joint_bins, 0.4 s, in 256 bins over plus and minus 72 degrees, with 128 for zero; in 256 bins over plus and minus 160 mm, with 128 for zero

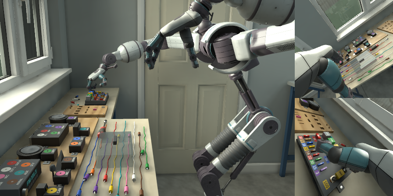R joints 121 64 -106 91 99 -36 -13, 803 -386 41, 2 2 -100, 83 56 2, 0, tips 116 60 78, 27 76 136, 9 54 93. L joints 102 131 -53 128 112 -63 3, 362 582 369, 0 0 -100, -100 0 0, 119, tips 22 14 152, 30 -130 154, 6 -130 154. Torso joints 388. Base. Camera 445 1503 487, 0 -97 -25, -100 0 0

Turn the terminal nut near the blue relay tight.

132 131 122 139 92 129 182 0 128 128 128 128 128 128 128 128 128 128 128 128 128 128 128 128 255 128 128 128 128 128 128 128 128 128 128 128 128 128
